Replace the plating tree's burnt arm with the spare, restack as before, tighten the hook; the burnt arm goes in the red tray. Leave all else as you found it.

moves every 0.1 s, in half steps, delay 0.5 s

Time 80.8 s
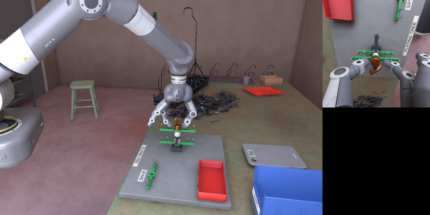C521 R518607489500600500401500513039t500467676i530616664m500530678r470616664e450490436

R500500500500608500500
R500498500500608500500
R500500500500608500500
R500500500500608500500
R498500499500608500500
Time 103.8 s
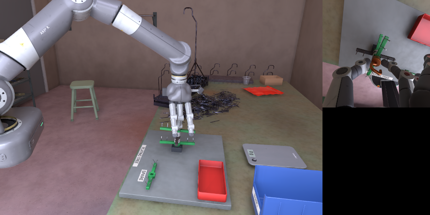C521 R518607489500600500509500400025t500474676i530624657m500522679r470622660e432492471

R500498500500420500500i500492506r500491507
R500498500501404498500i500492506m500481493r500492506
R500498500501398498500i500492505r500492505
R500498500500400500500i500492505r500496502
R500498500500400500500i500492505r500497502
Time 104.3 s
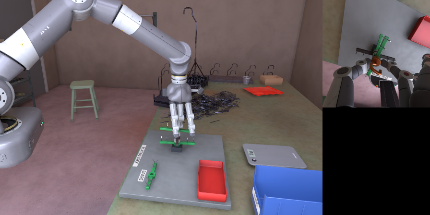C521 R518607489500600500525500403022t500475675i530619661m500521678r470618663e433492469

R500498500500400500500i500492505r500494503
R499498502500400500500i500492505
R499498502500398500500i500492504r500496502
R497498500500398500500r500496502
R498498499500398500500
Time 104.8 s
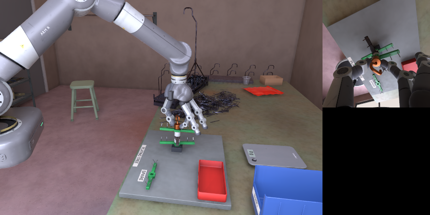C521 R518607489500600500595500470022t500476675i530606670m500521678r470607670e437489460

R500498500500400500500i500498501r500496502
R500498500499400502500
R498498499499398502500
R498498499500398500500
R498498499502400501500r500498500
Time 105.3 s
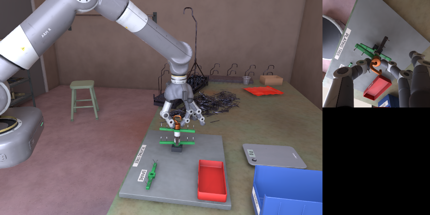C521 R518607489501600500584500554022t500476675i530596676m500521678r470600674e441488452

R500498500500400500500
R500500500500398500500r500498501
R498498499500398500500
R498498499500400500500e509504482
R500500500500400500500
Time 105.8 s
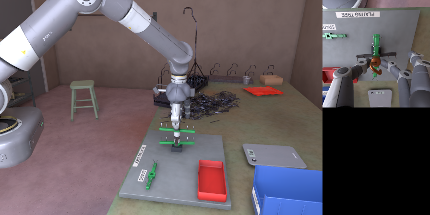C521 R518607489500600500494500600022t500475675i530595676m500521678r470597676e445488445

R499500502500400500500
R501496498500412500500
R498494499500450500500
R499490502
R500488500
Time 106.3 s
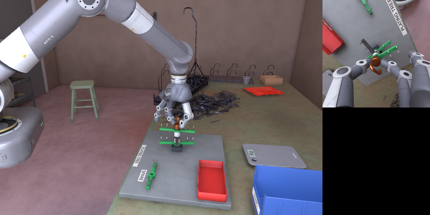C521 R518607489500600500420500559022t500475675i530595676m500520678r470595677e448490438

R501488498
R500492500
R500496500
hold
hold
